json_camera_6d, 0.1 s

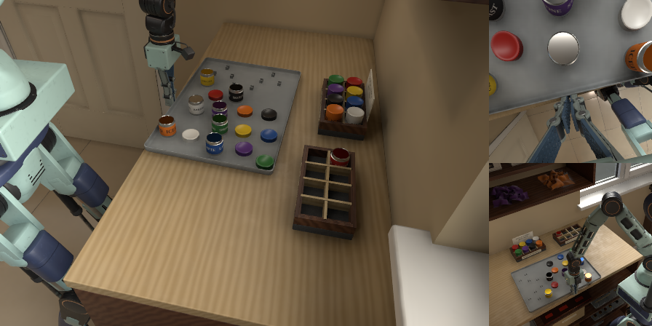R -220 -190 1085, -3 72 69, -24 66 -71, 4. Base. Camera 637, 3 -73 -69
{"arm": {"position": [-0.220, -0.190, 1.085], "rotation": [0.971, 0.182, -0.153, -0.236, 0.665, -0.709], "gripper": 0.004}, "base": [0.000, 0.000, 0.000]}

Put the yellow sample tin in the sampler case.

{"arm": {"position": [-0.204, -0.184, 1.079], "rotation": [0.972, 0.177, -0.157, -0.235, 0.665, -0.709], "gripper": 0.007}, "base": [0.000, 0.000, 0.000]}
